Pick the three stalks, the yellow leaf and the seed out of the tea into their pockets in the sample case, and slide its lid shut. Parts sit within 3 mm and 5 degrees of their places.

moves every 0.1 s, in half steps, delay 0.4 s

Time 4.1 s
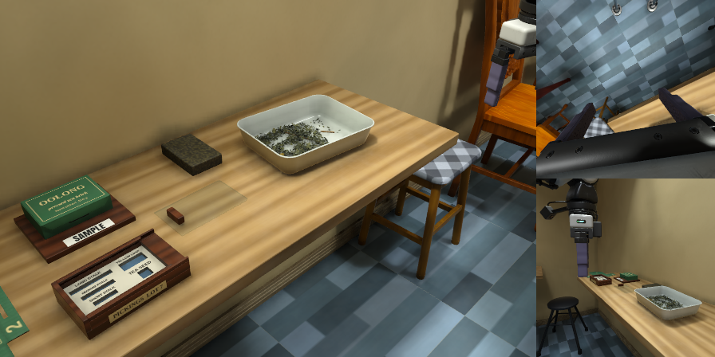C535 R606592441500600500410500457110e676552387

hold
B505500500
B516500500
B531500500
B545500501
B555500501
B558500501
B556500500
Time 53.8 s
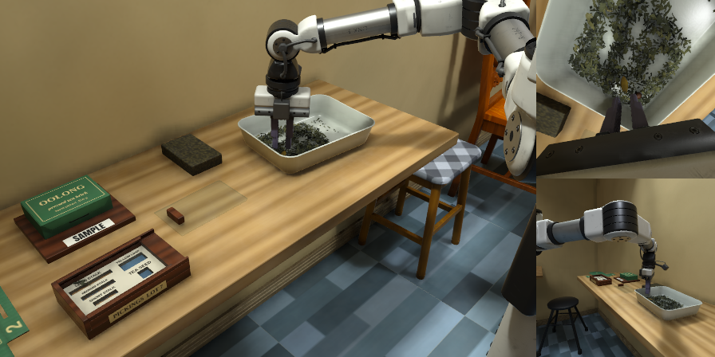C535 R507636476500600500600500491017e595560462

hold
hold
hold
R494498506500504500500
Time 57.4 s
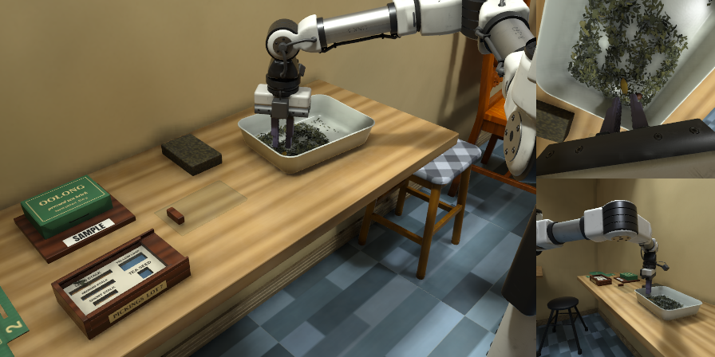C535 R507636477500600500598500482017e594560462

hold
hold
hold
hold
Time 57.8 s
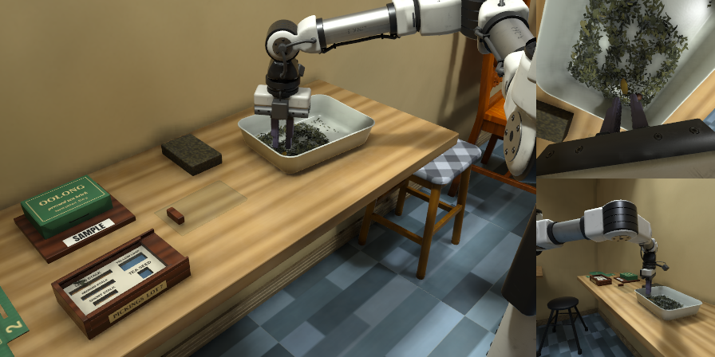C535 R507637477500600500598500482017e594559462

hold
R502506504500502500500
R503514510500504500500
R503526514500508500500
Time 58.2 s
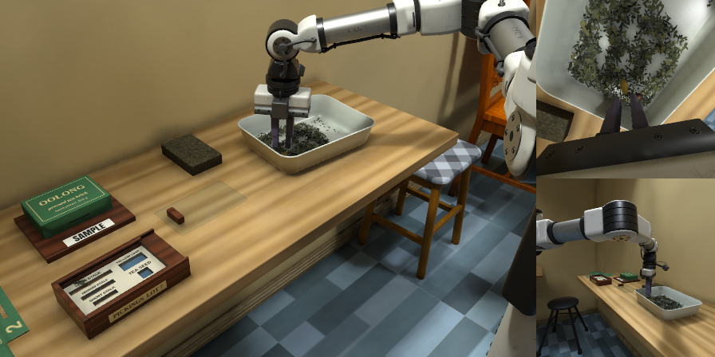C535 R507637477500600500598500482017e594559462

R501532515500510500500
R500530509
R500524504
R500518500
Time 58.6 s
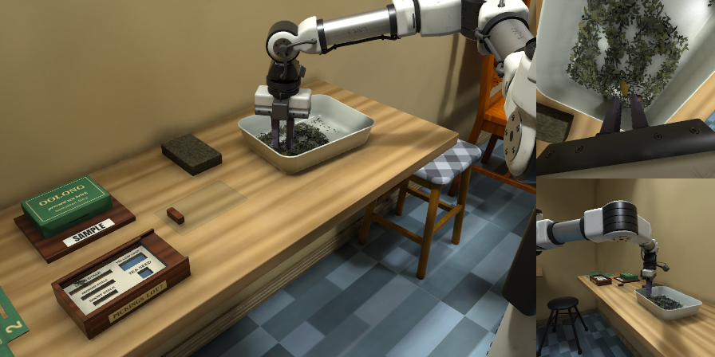C535 R507638478500600500598500481017e594560462

R500514500
hold
hold
hold
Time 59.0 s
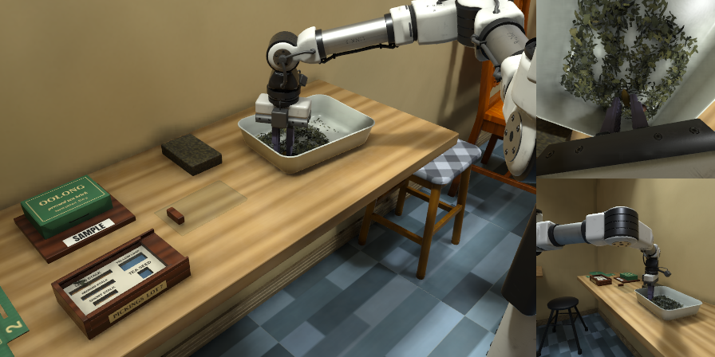C535 R507644480500600500597500476017e593563463

hold
hold
hold
hold
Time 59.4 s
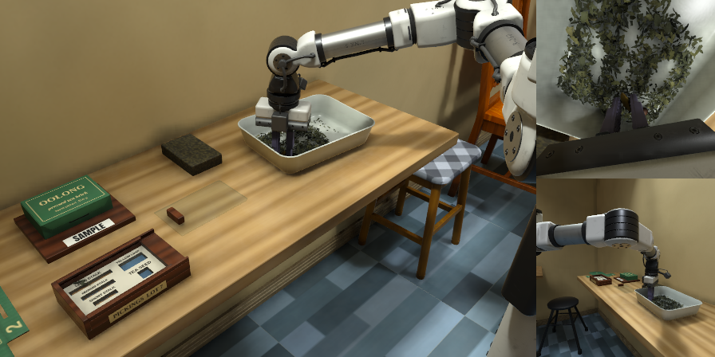C535 R507646480500600500597500476017e593564463

hold
R500502500500500500497
hold
hold
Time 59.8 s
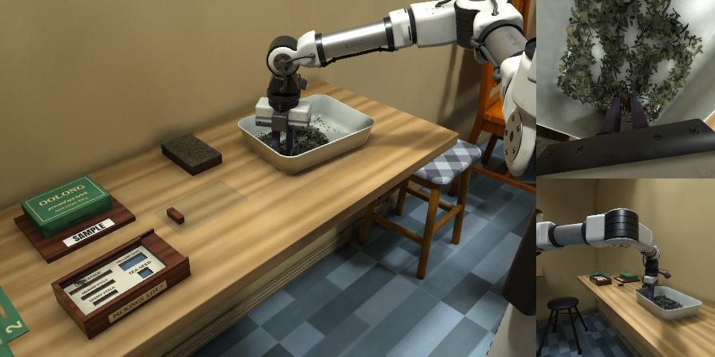C535 R507646480500600500597500476017e593564463

R500500500500500500496
hold
R500502500500500500497
hold
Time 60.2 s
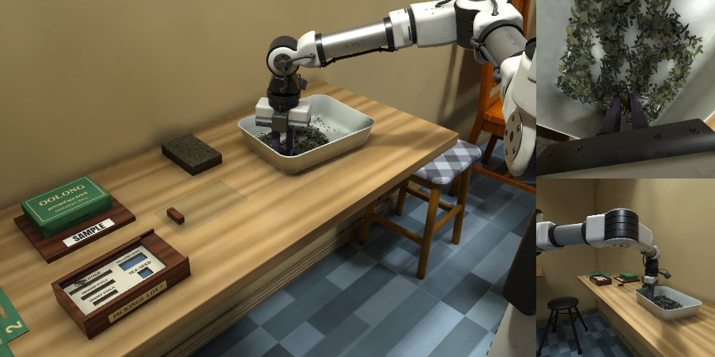C535 R507646480500600500597500476017e593564463

hold
hold
hold
hold
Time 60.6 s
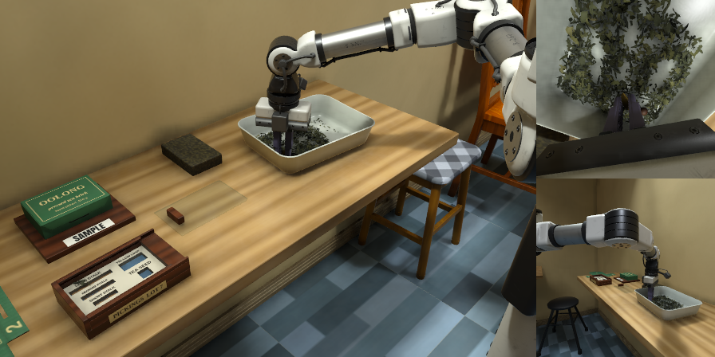C535 R507646480500600500597500476011e593564463

hold
hold
hold
R503492501
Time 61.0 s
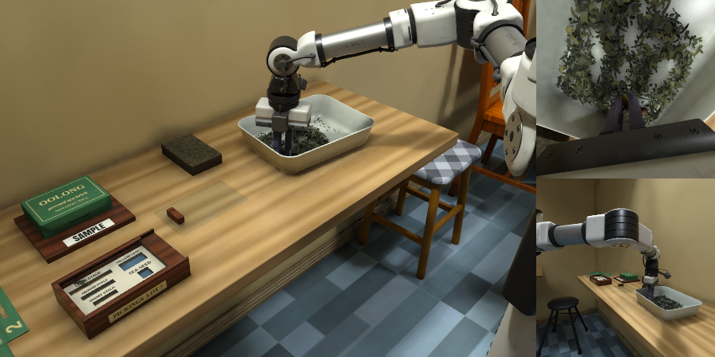C535 R507646480500600500597500476011e593564463

R506482503
R521476514
R541476526
R563484541
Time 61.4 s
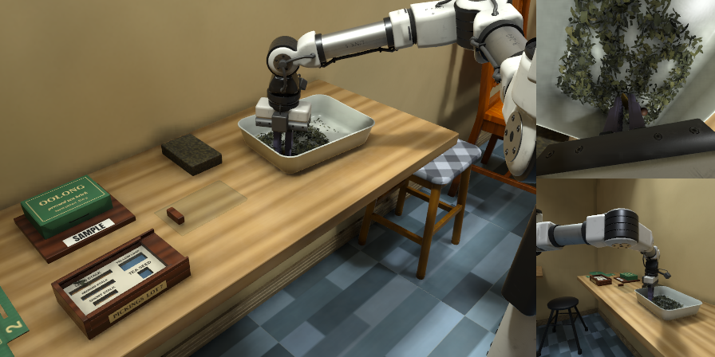C535 R507646480500600500597500476011e593564463

R576494548
R578500549
R572500545e552506488
R563500541e540506490
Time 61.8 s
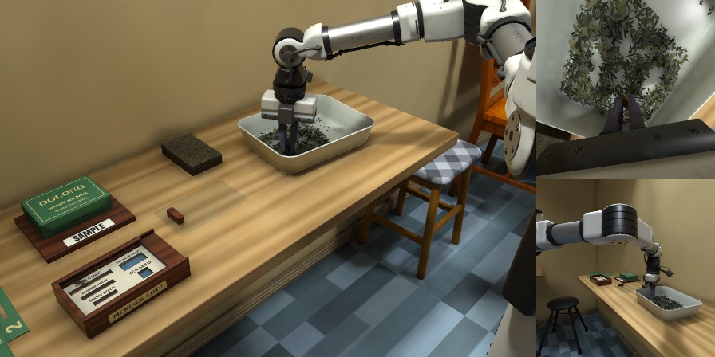C535 R512642483500600500597500476011e598562462

R555502534e534508491
R547506529e528506492
R540512524
R527518517
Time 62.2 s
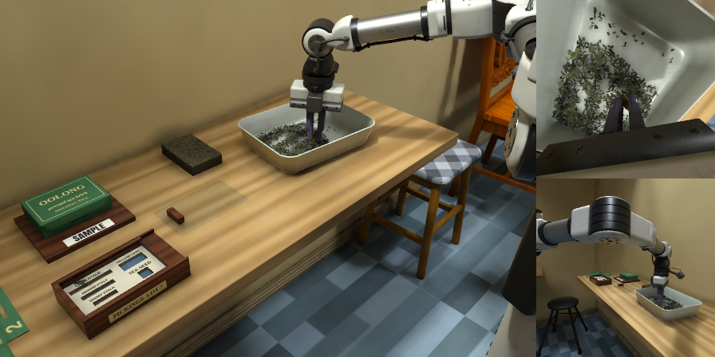C535 R527641493500600500597500476011e609562460

R516520509
R507518505
R504512503
R501506502
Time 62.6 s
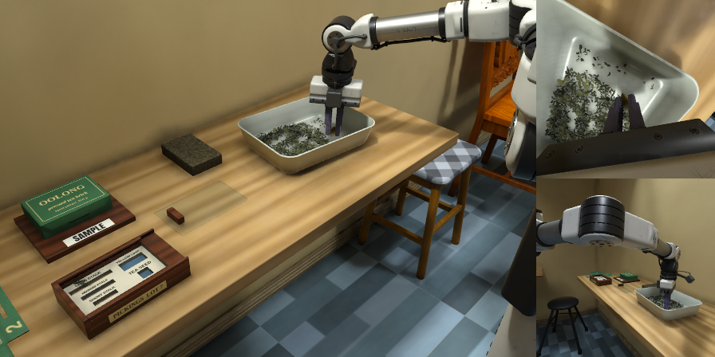C535 R538642499500600500597500476011e616563458

R500502500
hold
hold
hold
